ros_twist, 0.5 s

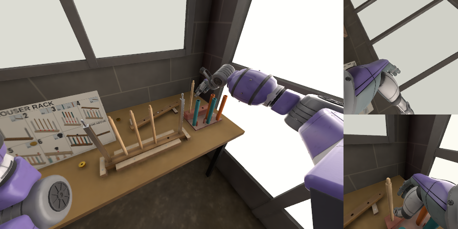R 633 -445 212, 39 32 -86, 64 -77 0, 34, tips 15 22 124, 24 71 125, 7 71 125, -10 40 66. L 563 156 589, 75 -65 9, -65 -76 0, 96, tips 15 12 123, 21 -106 124, 4 -106 125, -13 -107 122. Base. Head -27 40. Camera 164 -38 556, 68 -34 -65, -45 -89 0

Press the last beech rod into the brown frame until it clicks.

right_twist: {linear: {x: 0.037, y: 0.033, z: -0.047}, angular: {x: 0.00, y: 0.00, z: 0.00}}
right_gripper: {position: 0.021}
right_thumb: {thumb_x: -0.001, thumb_y: 0.012, thumb_z: 0.000}
right_index: {index_x: -0.002, index_y: -0.014, index_z: 0.000}
right_middle: {middle_x: 0.000, middle_y: -0.013, middle_z: 0.000}
right_ring: {ring_x: 0.000, ring_y: 0.000, ring_z: 0.000}
left_twist: {linear: {x: 0.000, y: 0.000, z: 0.000}, angular: {x: 0.00, y: 0.00, z: 0.00}}
left_gripper: {position: 0.096}
left_thumb: {thumb_x: 0.000, thumb_y: 0.000, thumb_z: 0.000}
left_index: {index_x: 0.000, index_y: 0.000, index_z: 0.000}
left_middle: {middle_x: 0.000, middle_y: 0.000, middle_z: 0.000}
left_ring: {ring_x: 0.000, ring_y: 0.000, ring_z: 0.000}
cmd_vel: {linear: {x: 0.000, y: 0.000}, angular: {z: 0.000}}
head: {pan: 0.00, tilt: 0.00}
